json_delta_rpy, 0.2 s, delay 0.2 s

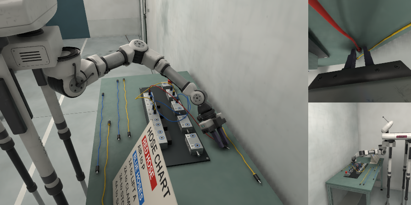R 824 -169 16, 29 -65 -70, 91 41 -1, 23. Base. Camera 401 -722 648, 18 82 -55, 97 -23 -2

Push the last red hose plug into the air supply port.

{"arm": {"grip": 0.00}}
